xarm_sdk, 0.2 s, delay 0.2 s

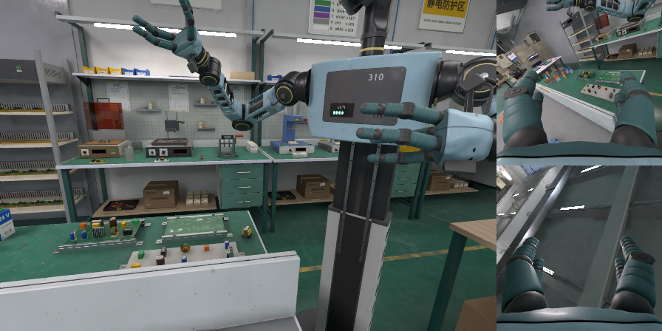R 475 -374 707, 85 17 49, -40 82 41, 112, tips 19 -66 131, 19 66 131, -19 66 131, -19 -66 131. L 404 100 453, 6 -100 -7, -90 -2 -43, 112, tips 19 66 131, 19 -66 131, -19 -66 131, -19 66 131. Base. Camera 826 175 500, -76 -60 -25, -62 78 2
right.set_servo_cartesian([475.4, -373.5, 707.0, 39.5, 50.1, 58.1])
right.set_gripper_position(850)
right.move_thumb(18.6, -66.0, 131.1)
right.move_index(18.6, 65.8, 131.2)
right.move_middle(-18.6, 65.9, 131.1)
right.move_ring(-18.6, -66.0, 131.1)
left.set_servo_cartesian([404.3, 99.8, 452.8, -99.4, -64.1, -168.0])
left.set_gripper_position(850)
left.move_thumb(18.6, 66.1, 131.0)
left.move_index(18.6, -66.2, 131.0)
left.move_middle(-18.6, -66.2, 131.0)
left.move_ring(-18.6, 66.2, 131.0)
base.move(0.0, 0.0, 0.0)

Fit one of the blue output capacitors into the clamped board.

right.set_servo_cartesian([488.5, -461.9, 419.6, 118.7, -1.1, 70.4])
right.move_thumb(18.6, -65.8, 131.2)
right.move_index(18.6, 65.7, 131.2)
right.move_middle(-18.6, 65.7, 131.2)
right.move_ring(-18.6, -65.7, 131.2)
left.set_servo_cartesian([403.8, 99.7, 452.7, -99.3, -64.0, -168.1])
base.move(-0.1, -0.1, 0.0)
